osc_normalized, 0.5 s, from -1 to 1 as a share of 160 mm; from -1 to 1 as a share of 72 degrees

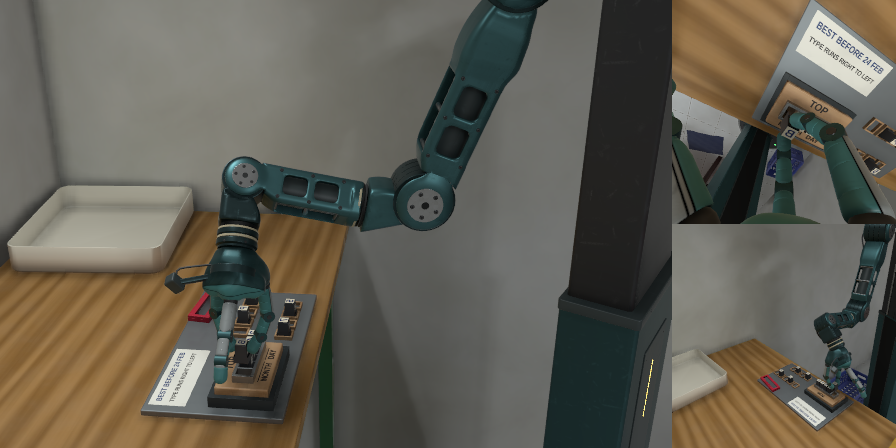R 352 288 109, -1 3 -100, 45 -89 -3, 83, tips 0 -115 131, 15 9 156, -15 8 156. Base. Camera -364 1090 780, 51 -76 -41, -83 -56 -1

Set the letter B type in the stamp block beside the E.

[0.002, -0.005, -0.078, 0.000, 0.000, 0.000, 0.08, 0.000, 0.000, 0.000, 0.000, 0.000, 0.000, 0.000, 0.000, 0.000, 0.000, 0.000, 0.000]
